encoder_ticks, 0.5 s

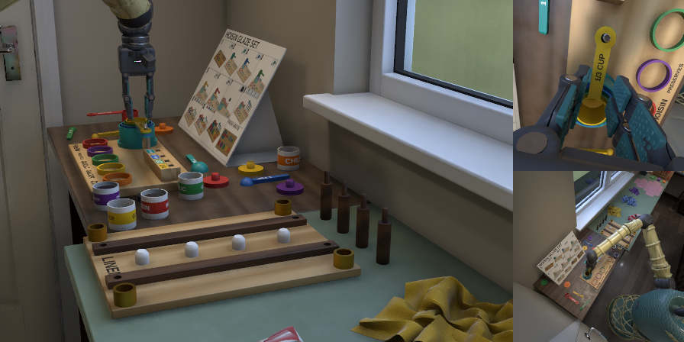R joints 128 38 53 111 -65 -70 -15, 684 -138 119, 0 1 -100, -96 27 1, 30. Torso joints 503. Base. Camera 89 -1734 497, 47 83 -30, 87 -50 0
3503,2475,2653,3310,1309,1251,1875,30,503,0,0,2048

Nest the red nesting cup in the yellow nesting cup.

3507,2298,2652,3246,1384,1314,2348,32,503,0,0,2048
